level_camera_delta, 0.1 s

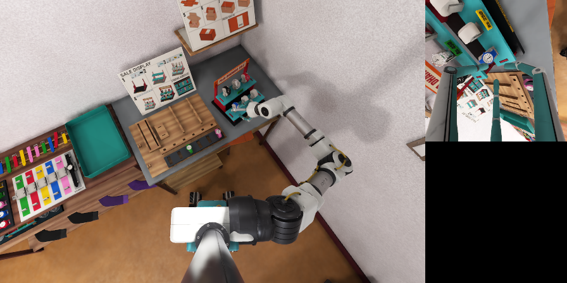R 147 1018 592, -41 80 43, -47 22 -85, 43, tips 0 -28 199, 24 14 200, -24 14 200. Base. Camera 1155, 0 93 36, 100 1 0

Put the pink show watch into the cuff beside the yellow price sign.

R478498477508466476501t500499501i500501500m500500500 B500500500
